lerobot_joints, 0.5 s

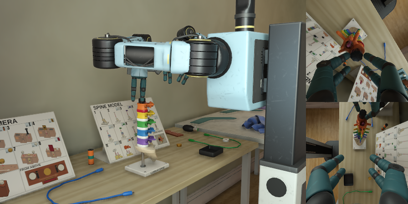R joints 81 48 -59 112 -77 94 -114, 424 -105 371, 0 39 -92, 100 0 0, 57, tips 19 -37 131, 19 37 131, -19 37 131, -19 -37 131. L joints 94 31 -83 101 -89 100 -153, 460 92 310, 5 6 -100, -73 68 0, 29, tips 18 22 131, 19 -23 131, -19 -24 131, -19 23 131. Torso joints 718. Base. Camera -386 934 466, 66 -73 -15, -74 -67 -1
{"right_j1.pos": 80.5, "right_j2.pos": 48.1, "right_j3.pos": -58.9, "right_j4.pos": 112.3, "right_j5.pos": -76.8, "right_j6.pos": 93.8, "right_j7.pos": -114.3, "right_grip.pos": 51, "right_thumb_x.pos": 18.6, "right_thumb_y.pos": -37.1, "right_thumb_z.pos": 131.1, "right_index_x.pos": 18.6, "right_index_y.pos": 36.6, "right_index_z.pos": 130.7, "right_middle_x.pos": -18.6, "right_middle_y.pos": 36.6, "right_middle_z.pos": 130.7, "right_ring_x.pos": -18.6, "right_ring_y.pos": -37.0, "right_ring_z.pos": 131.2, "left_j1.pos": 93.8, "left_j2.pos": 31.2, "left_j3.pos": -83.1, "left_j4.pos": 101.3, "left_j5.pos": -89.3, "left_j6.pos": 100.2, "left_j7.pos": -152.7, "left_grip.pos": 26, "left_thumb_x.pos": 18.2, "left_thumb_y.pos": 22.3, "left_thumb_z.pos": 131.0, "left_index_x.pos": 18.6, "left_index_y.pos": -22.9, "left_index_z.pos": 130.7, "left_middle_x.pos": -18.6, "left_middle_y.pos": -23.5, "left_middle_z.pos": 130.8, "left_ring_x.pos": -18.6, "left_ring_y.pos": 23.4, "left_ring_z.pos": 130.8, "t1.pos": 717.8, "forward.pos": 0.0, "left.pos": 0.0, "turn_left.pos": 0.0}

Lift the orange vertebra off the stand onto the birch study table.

{"right_j1.pos": 80.5, "right_j2.pos": 48.2, "right_j3.pos": -58.9, "right_j4.pos": 112.3, "right_j5.pos": -76.8, "right_j6.pos": 93.8, "right_j7.pos": -114.3, "right_grip.pos": 52, "right_thumb_x.pos": 18.6, "right_thumb_y.pos": -37.1, "right_thumb_z.pos": 130.4, "right_index_x.pos": 18.6, "right_index_y.pos": 37.0, "right_index_z.pos": 130.7, "right_middle_x.pos": -18.6, "right_middle_y.pos": 37.0, "right_middle_z.pos": 130.7, "right_ring_x.pos": -18.6, "right_ring_y.pos": -36.7, "right_ring_z.pos": 130.7, "left_j1.pos": 93.7, "left_j2.pos": 31.1, "left_j3.pos": -83.0, "left_j4.pos": 101.4, "left_j5.pos": -90.0, "left_j6.pos": 99.2, "left_j7.pos": -168.3, "left_grip.pos": 17, "left_thumb_x.pos": 18.4, "left_thumb_y.pos": 14.6, "left_thumb_z.pos": 129.3, "left_index_x.pos": 18.6, "left_index_y.pos": -13.9, "left_index_z.pos": 128.0, "left_middle_x.pos": -18.6, "left_middle_y.pos": -10.6, "left_middle_z.pos": 128.3, "left_ring_x.pos": -18.6, "left_ring_y.pos": 10.5, "left_ring_z.pos": 128.3, "t1.pos": 717.9, "forward.pos": -0.2, "left.pos": -0.1, "turn_left.pos": 0.0}
